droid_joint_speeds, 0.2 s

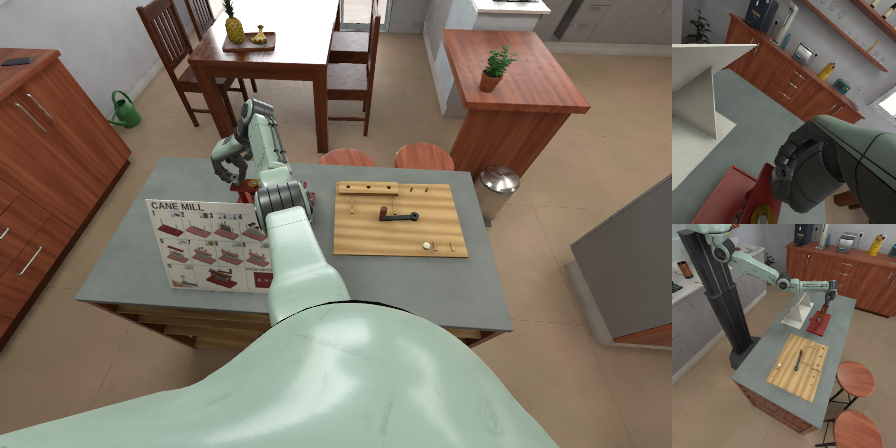R joints -29 58 36 35 -79 -67, 670 466 173, -2 2 -100, -7 100 2, 21, tips 18 37 148, 31 76 150, 7 77 149, -13 52 67. Torso joints 740. Base. Head 11 56. Camera 100 14 848, 55 11 -83, 19 -98 0

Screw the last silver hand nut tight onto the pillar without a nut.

[-0.03, 0.03, -0.10, -0.05, 0.09, -0.03, 0.95, 0.000, 0.000, 0.000, 0.000, 0.000, 0.000, 0.000, 0.000, 0.000, 0.000, 0.000, 0.000, 0.000, 0.000, 0.000, 0.00, 0.00, 0.00]
